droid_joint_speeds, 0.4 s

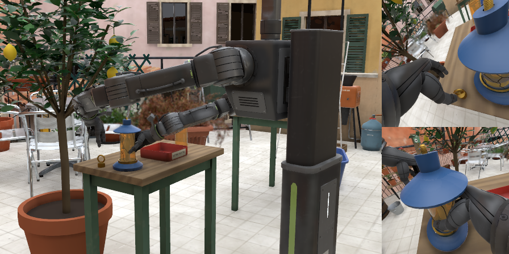R joints 59 6 -92 80 1 -51 141, 567 157 71, 26 72 -64, 94 -34 0, 51, tips 14 8 104, 18 71 105, 4 72 105, -10 69 102, -23 67 92. L joints 73 38 -84 56 112 -48 -40, 654 219 99, -4 -12 -99, -70 71 -6, 52, tips 12 -7 104, 20 -71 105, 6 -71 105, -9 -34 53, -18 -33 48. Torso joints 701. Base. Camera -669 1188 448, 65 -74 -18, -75 -66 0

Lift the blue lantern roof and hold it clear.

[0.00, 0.00, 0.00, 0.00, 0.00, 0.00, 0.00, 0.55, 0.000, 0.000, 0.000, 0.000, 0.000, 0.000, 0.000, 0.000, 0.000, 0.000, 0.000, 0.000, 0.000, 0.000, 0.000, 0.22, 0.25, -0.13, 0.40, -0.03, 0.19, 0.92, 0.35, 0.000, 0.000, 0.000, 0.000, 0.000, 0.000, 0.000, 0.000, 0.000, 0.000, 0.000, 0.002, 0.001, 0.000, 0.003, -0.002, 0.000, 0.000, 0.000]
